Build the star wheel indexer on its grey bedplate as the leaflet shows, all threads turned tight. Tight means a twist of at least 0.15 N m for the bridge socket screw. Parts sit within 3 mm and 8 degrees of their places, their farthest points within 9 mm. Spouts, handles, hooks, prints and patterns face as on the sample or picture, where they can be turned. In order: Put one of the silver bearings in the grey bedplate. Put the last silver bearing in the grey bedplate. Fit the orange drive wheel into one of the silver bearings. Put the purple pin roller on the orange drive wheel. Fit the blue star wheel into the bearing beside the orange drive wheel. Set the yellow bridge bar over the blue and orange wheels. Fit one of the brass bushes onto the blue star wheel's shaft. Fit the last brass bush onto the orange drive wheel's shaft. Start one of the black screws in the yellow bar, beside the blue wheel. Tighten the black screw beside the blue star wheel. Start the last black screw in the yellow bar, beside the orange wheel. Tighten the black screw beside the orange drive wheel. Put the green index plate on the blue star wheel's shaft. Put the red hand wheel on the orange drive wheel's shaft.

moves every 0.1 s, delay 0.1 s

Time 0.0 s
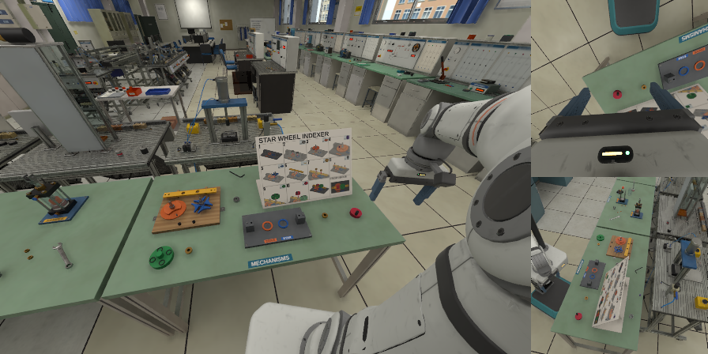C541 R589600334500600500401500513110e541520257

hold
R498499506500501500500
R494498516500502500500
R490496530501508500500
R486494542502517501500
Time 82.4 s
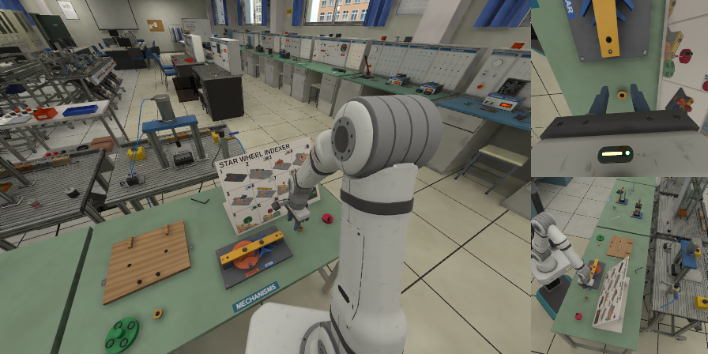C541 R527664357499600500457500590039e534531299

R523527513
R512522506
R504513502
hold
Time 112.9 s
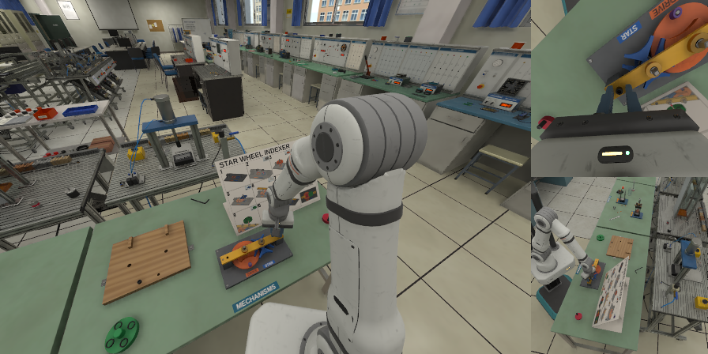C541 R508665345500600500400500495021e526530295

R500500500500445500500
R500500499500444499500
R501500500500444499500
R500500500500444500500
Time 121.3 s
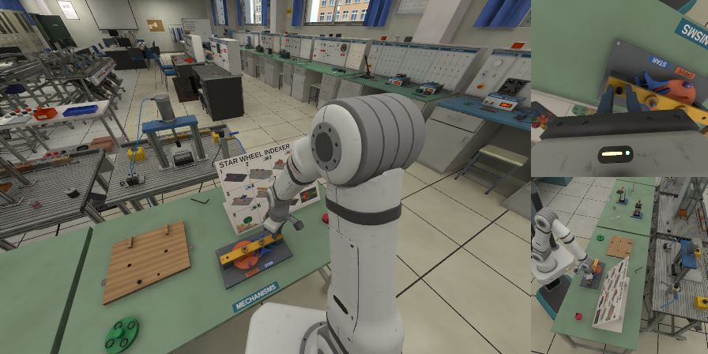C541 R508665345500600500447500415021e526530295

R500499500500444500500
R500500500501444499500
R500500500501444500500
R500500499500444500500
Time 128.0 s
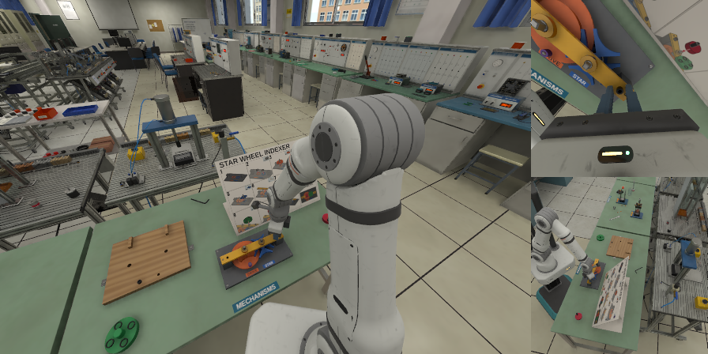C541 R508666345500600500516500599022e526530295

R500499500500444500500
R500499500500444500500
R500500500500444499500
R500500500500444499500
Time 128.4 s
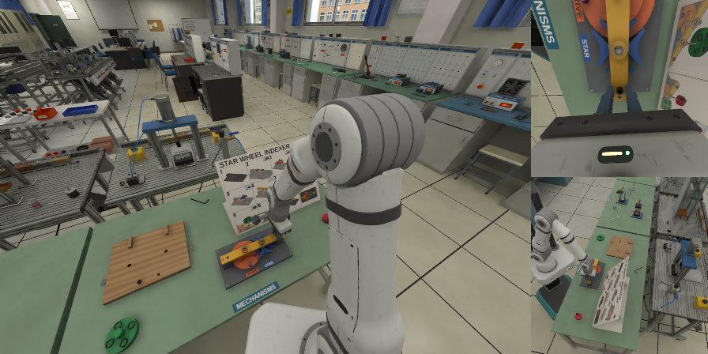C541 R508665345500600500442500581022e526530295

R500500500500444500500
R500500500500444500500
R500500499500444500500
R500500499500444500500
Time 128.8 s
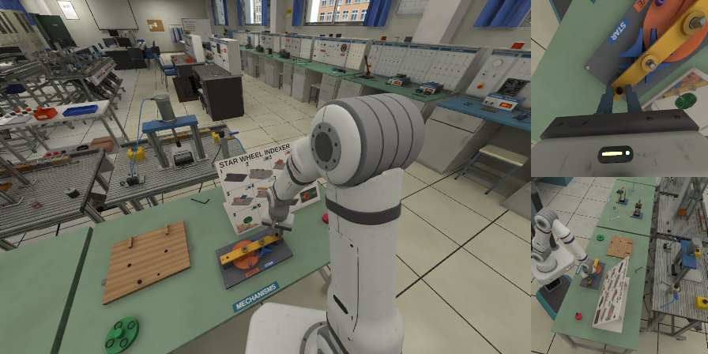C541 R508666345500600500401500517022e526530295

R500499500500444500500
R501500500500444500500
R500500500500444499500
R500500500500444499500
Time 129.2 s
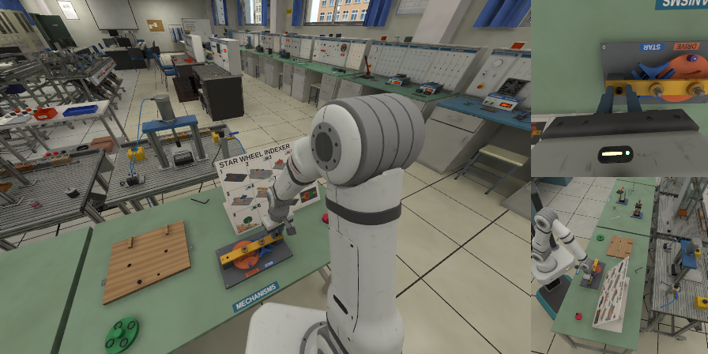C541 R508666345500600500419500442022e526530295

R500499500500444500500
R500500500500444500500
R500500500500444500500
R500500500500444500500
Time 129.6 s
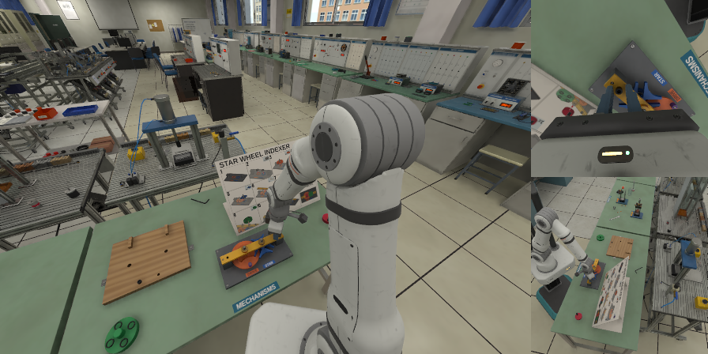C541 R508666344500600500483500401022e526530295

R500500500500444500500
R500500500500444500500
R500500500500444500500
R500499500501444500500
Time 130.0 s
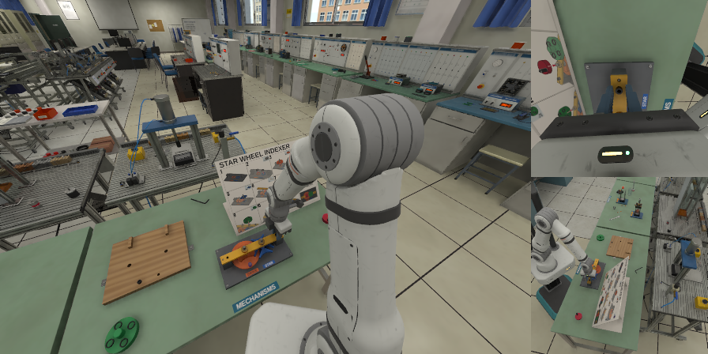C541 R508666345500600500558500419022e526530295

R500499500501444500500
R500500500500444500500
R500500500500447500500
R500500500500465500500
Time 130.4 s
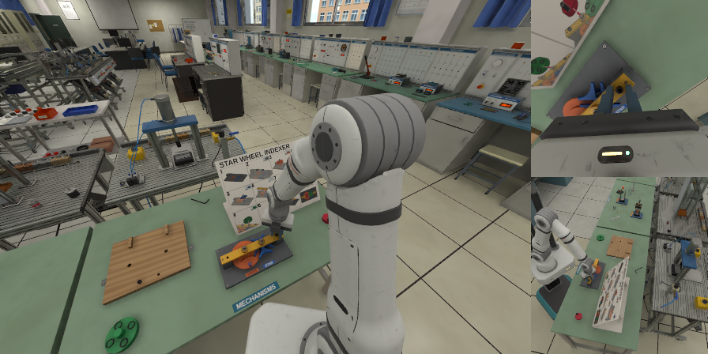C541 R508665345500600500599500484022e526530295

hold
hold
hold
R500500500500500500478
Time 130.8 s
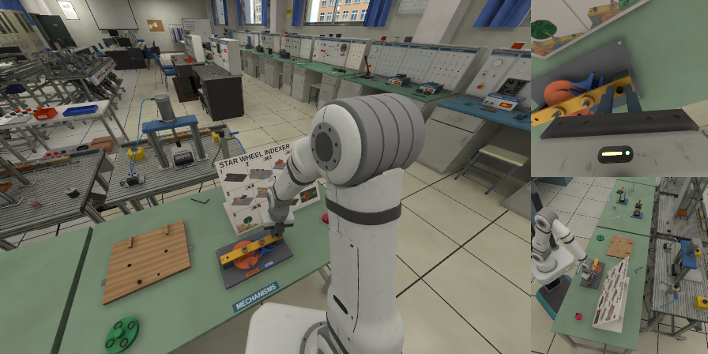C541 R508666344500600500599500514022e526530295

hold
hold
hold
hold
hold
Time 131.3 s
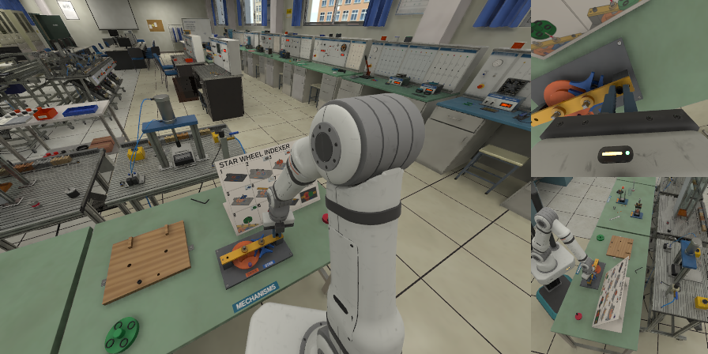C541 R508666345500600500599500515012e526530295

R500500500500512500500
R500500500500533500500
R500500500500549500500
R500500500500555500500
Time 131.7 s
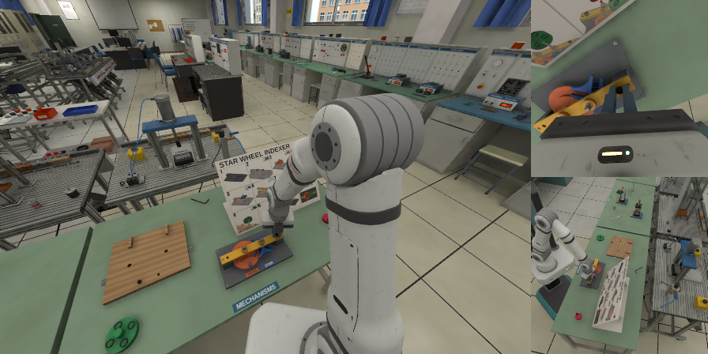C541 R508666345500600500600500495011e526530295

R500500500500556500500
R500499499500556500500
R500499499500556500500
R500499499500556501500
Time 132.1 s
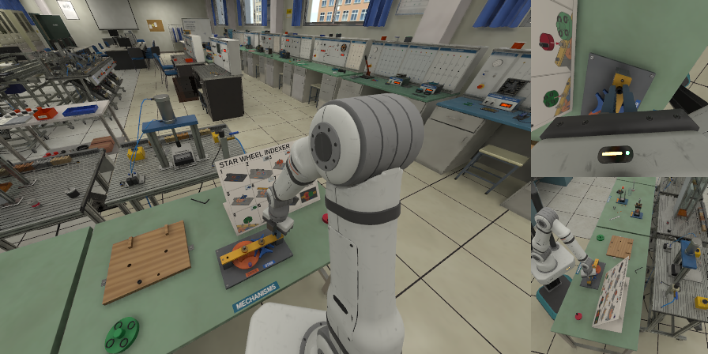C541 R508666345500600500568500426011e526530295

R500499499500556501500
R500499499500556500500
R500499499500556500500
R500499499500556500500
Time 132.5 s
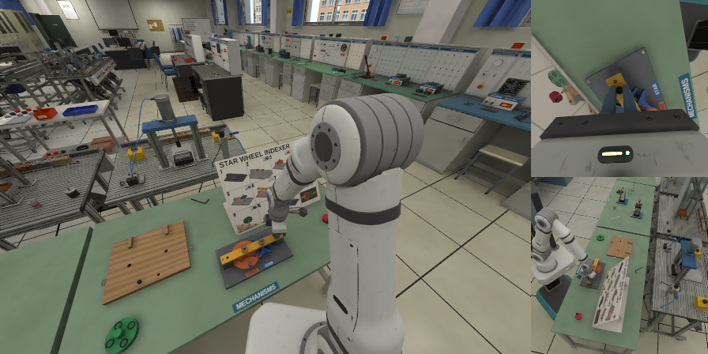C541 R508666345500600500496500400011e526530295

R500499499500556500500
R500499499500556501500
R500499499500556501500
R500499499500556500500
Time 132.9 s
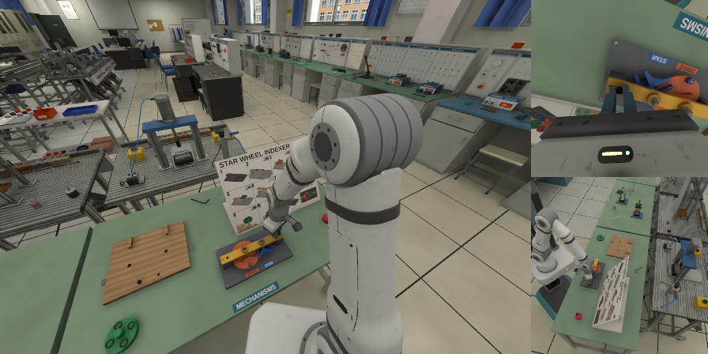C541 R508666345500600500426500432011e526530295

R500499499500556500500
R500499498500556501500
R500499498500556501500
R500499498500556501500
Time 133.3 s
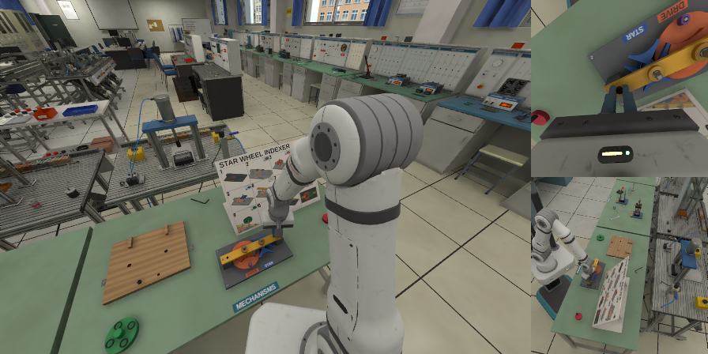C541 R508666345500600500400500504011e526530295

R500499498499556501500
R500499498499556501500
R500499499500557501500
R499499499500557500500
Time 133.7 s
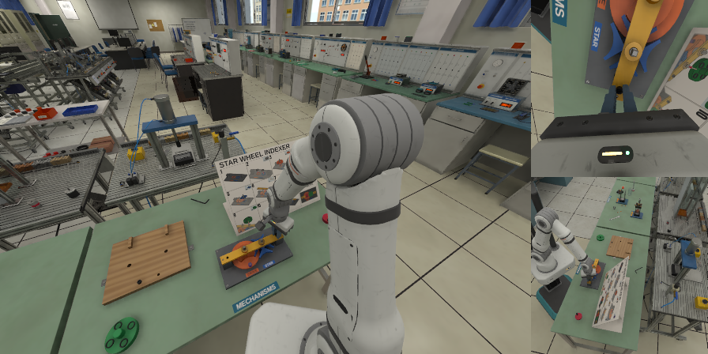C541 R508666345500600500432500573011e526530295

R499499499500556501500
R499499499500556501500
R499499499500556501500
R499499499500556501500
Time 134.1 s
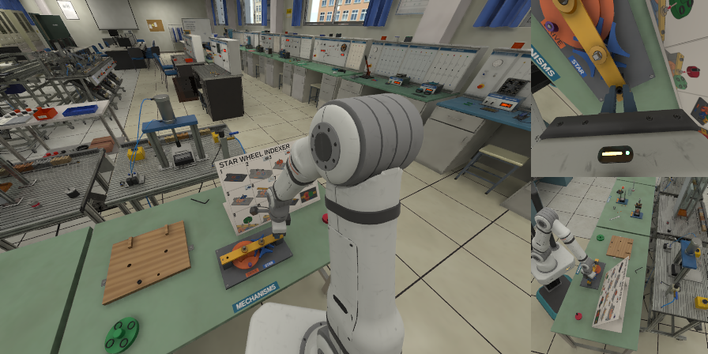C541 R508666345500600500504500600011e526530295

R499499499500556501500
R499499499500556501500
R499499499500544500500
R499498499500524500500
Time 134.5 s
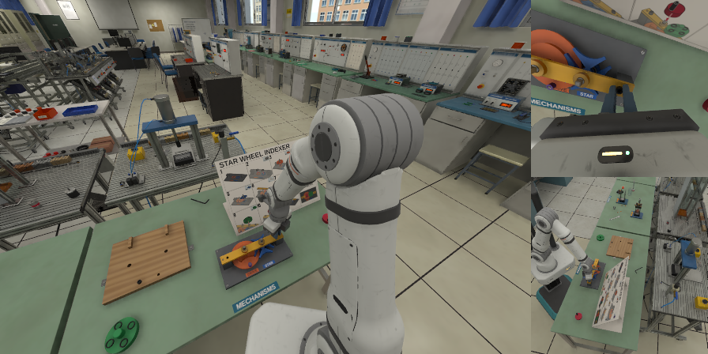C541 R508666345500600500574500568011e526530295

hold
hold
hold
R499499499500499500510
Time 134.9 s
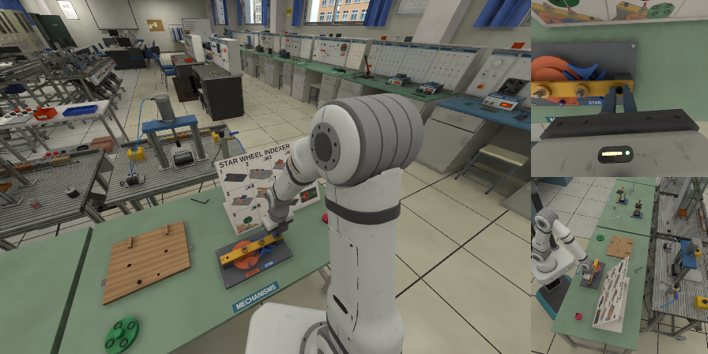C541 R508666344500600500586500550011e526530295

hold
hold
hold
R501500501500488500500
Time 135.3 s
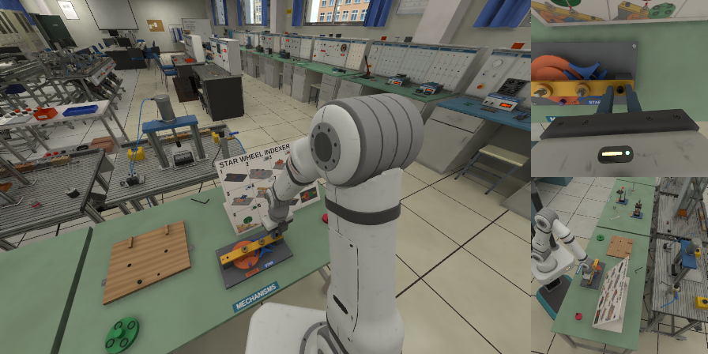C541 R508666344500600500586500551021e526530295

R500500500500467500500
R500500500500450500500
R500500500500443500500
R500500500500442500500
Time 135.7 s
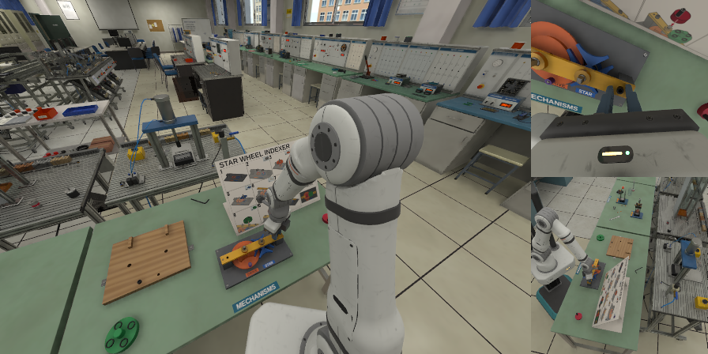C541 R508666344500600500552500585021e526530295

R500500500500442500500
R500500500500442500500
R500499500500442500500
R500499500500443500500
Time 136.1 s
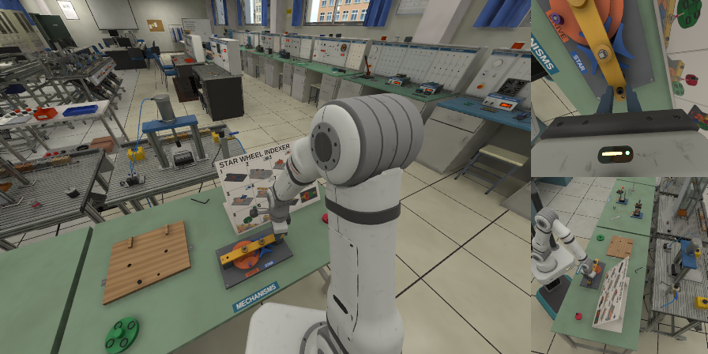C541 R508666345500600500474500596021e526530295

R500500500500443500500
R500500500500442499500
R500500500500442499500
R500500500500442500500
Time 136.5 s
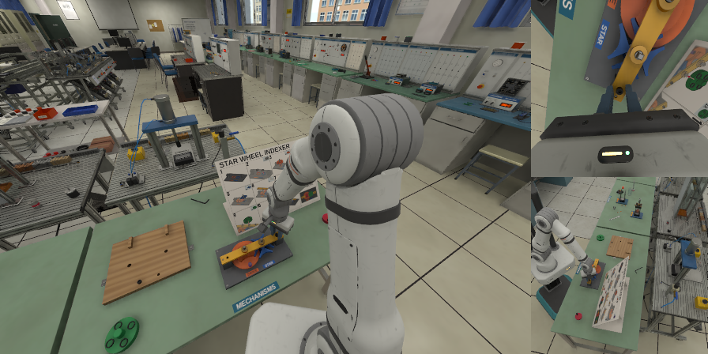C541 R508666345500600500412500548021e526530295

R501500500500442500500
R501500500500442500500
R500499499500443500500
R500499500500443500500
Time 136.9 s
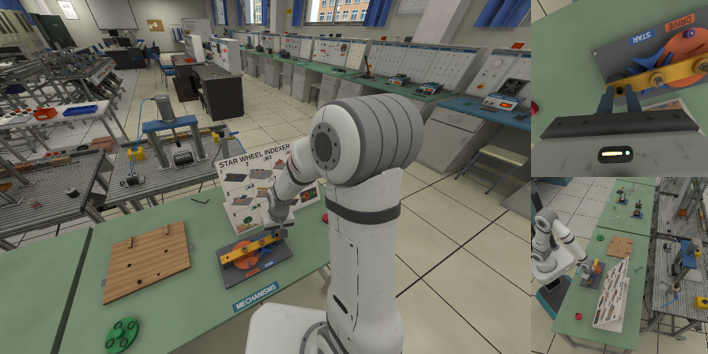C541 R508666345500600500405500469021e526530295

R500500500500442499500
R500500500500442499500
R500500500500442500500
R500500500500455500500
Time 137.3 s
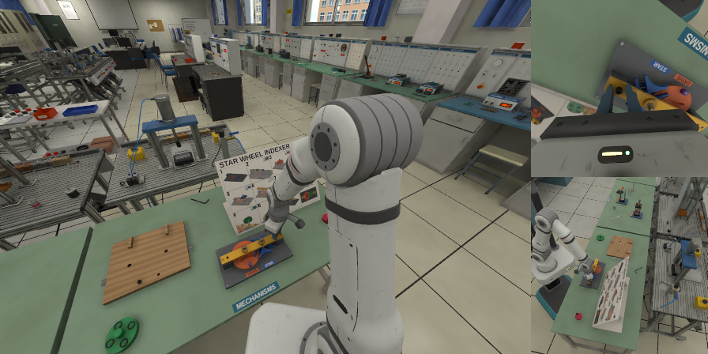C541 R508666344500600500456500410021e526530295

R500500500500476500500
hold
hold
hold
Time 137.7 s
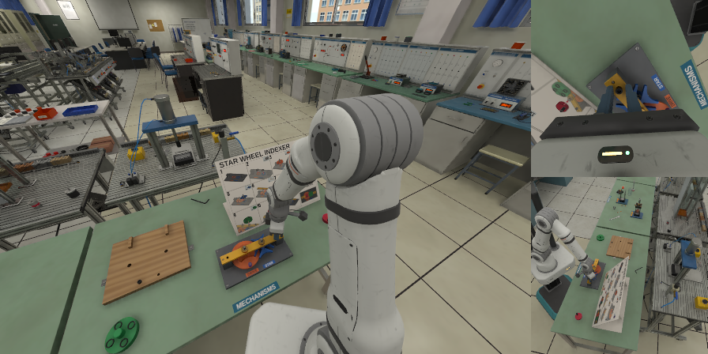C541 R508666345500600500487500401021e526530295

R500500500500500500479
hold
hold
hold
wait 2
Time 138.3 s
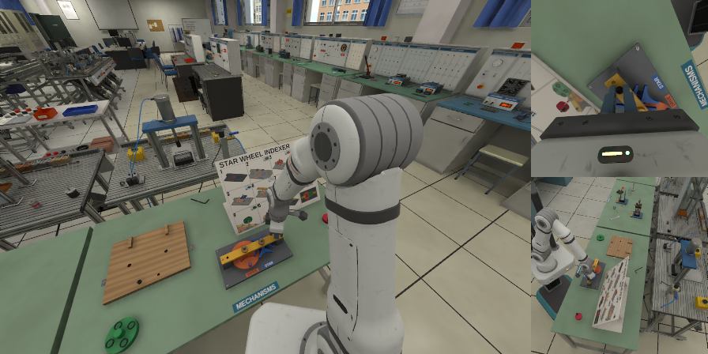C541 R508666345500600500487500401012e526530295

R500500499500512500500
R500500499500533500500
R500500499500550500500
R500499499500556500500
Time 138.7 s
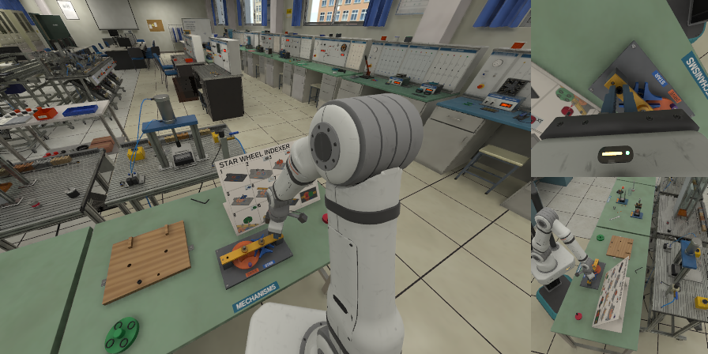C541 R508666345500600500468500405012e526530295

R500499499500557500500
R500499499500557500500
R500499499500557500500
R500499499500557500500
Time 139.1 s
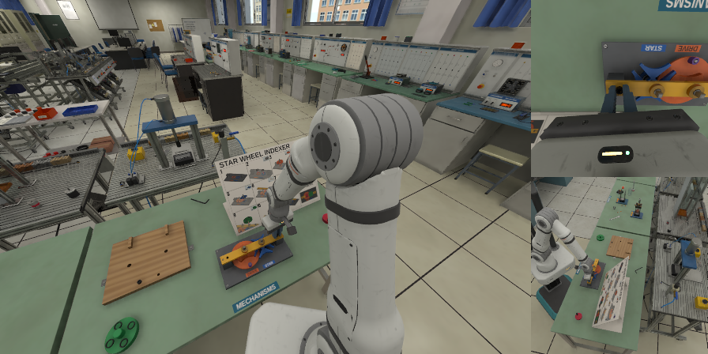C541 R508666345500600500410500456012e526530295

R500499499500558500500
R500499499500558500500
R500499499500558500500
R500499499500558501500
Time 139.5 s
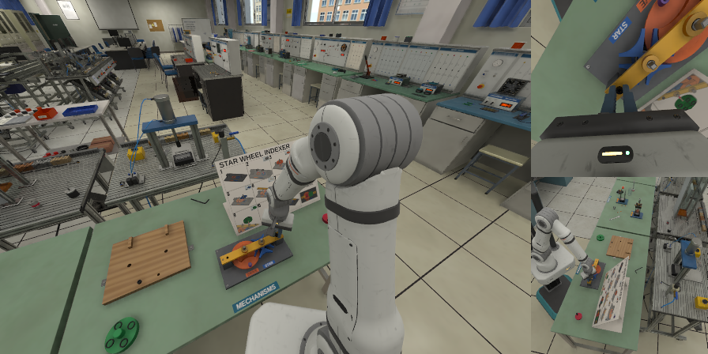C541 R508666345500600500406500533012e526530295

R500499500500558501500
R500499500500557500500
R501499500500557500500
R501499499500558500500
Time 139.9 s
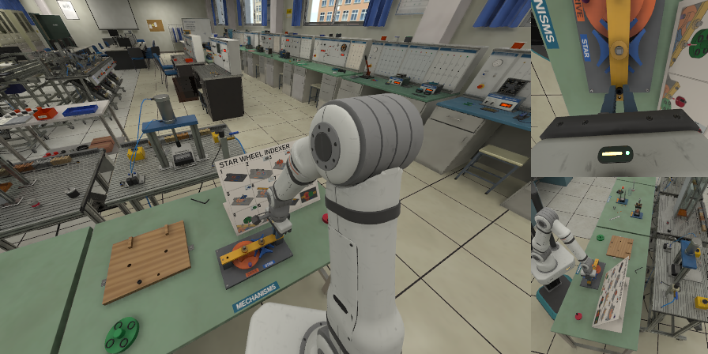C541 R508666345500600500458500591012e526530295

R501499499500558500500
R500500499500558500500
R500500499500558500500
R500500499500558500500
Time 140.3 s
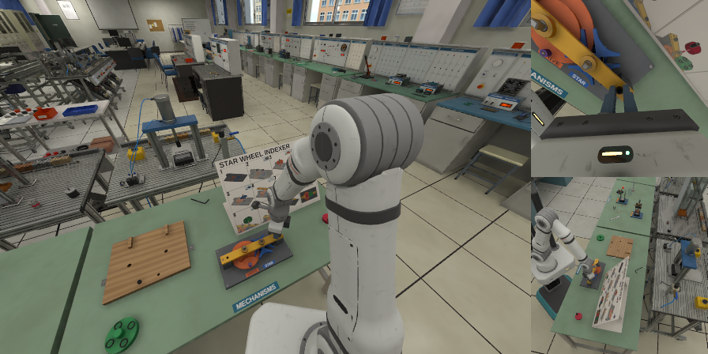C541 R508666345500600500535500594012e526530295

R500500499500546500500
R500500499500524500500
hold
hold
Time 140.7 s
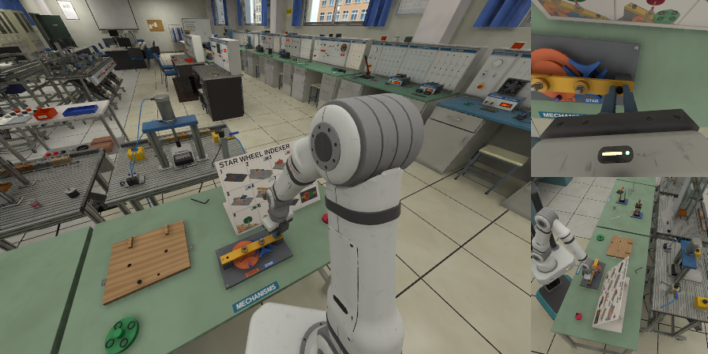C541 R508666345500600500582500557012e526530295

R500500499500501500513
hold
hold
hold
hold
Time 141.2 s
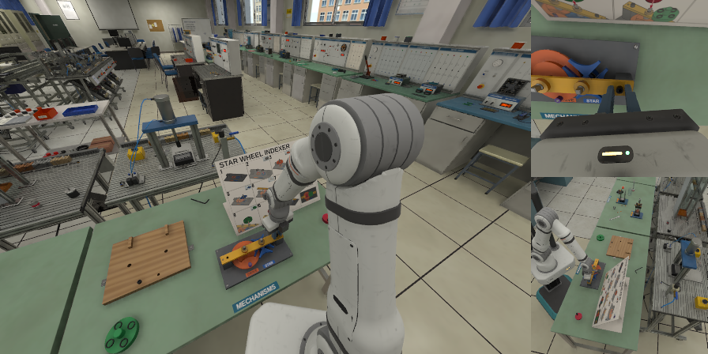C541 R508666344500600500582500557023e526530295

hold
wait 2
R500489500
R498479500500500500503
R488474496500497500500
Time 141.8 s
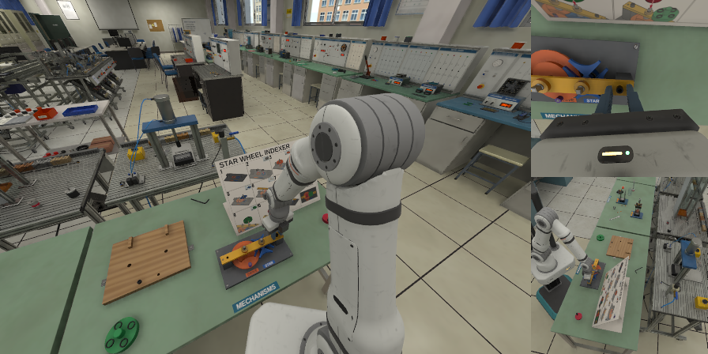C541 R508665344500600500583500556025e526529294

R476477492499492500500
R463484488499482500500
R455492486500474500500
R456498486500468500500
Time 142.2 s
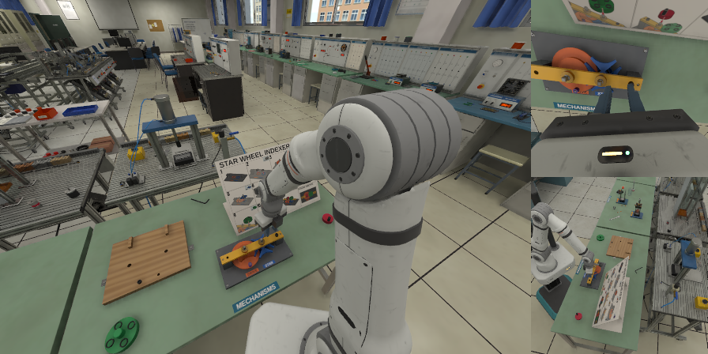C541 R499655342500600500575500566028e525527286

R461501487500465500500
R468503489499464501500
R471503490499464501500
R473503492500464500500
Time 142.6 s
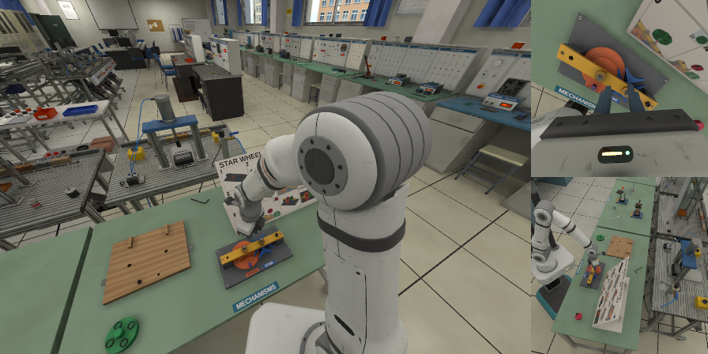C541 R483655336500600500537500593028e519527285

R474503492500464500500
R475503492500465500500
R475503492500465501500
R475502492500464501500
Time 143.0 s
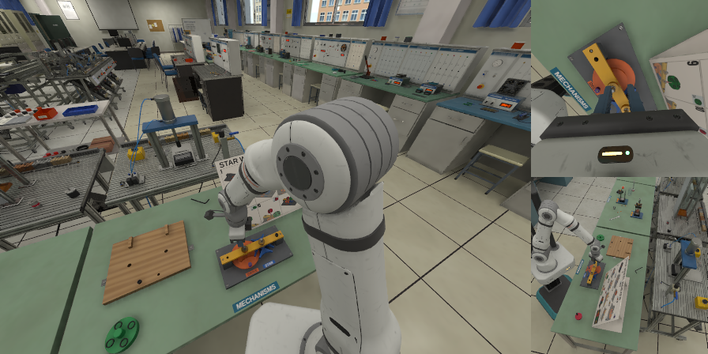C541 R473657333501600500487500599028e514529286

R475502492500464500500
R475503492500465500500
R474503492500465500500
R475503491500464500500
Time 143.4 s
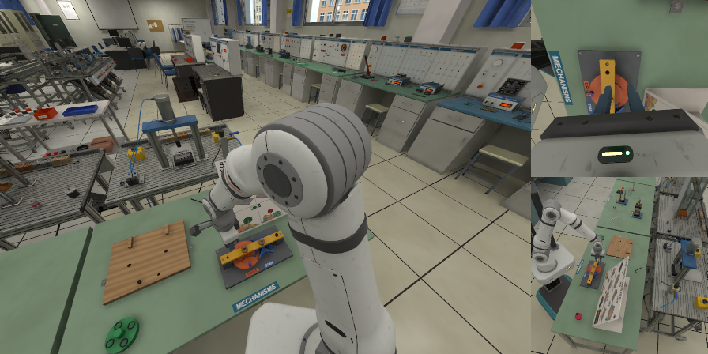C541 R462658329500600500441500581028e508530286

R475502492500464500500
R475502492500464500500
R475503492499465500500
R475503491499465500500
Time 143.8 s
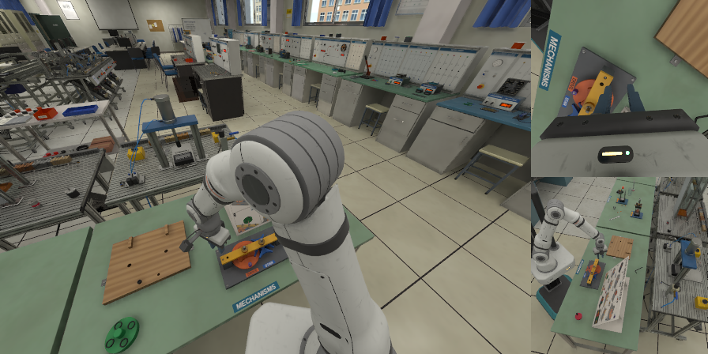C541 R452659326500600501409500542028e502533286

R475502492500464500500
R475502492500464500500
R475503492500464500500
R475503492500465500500
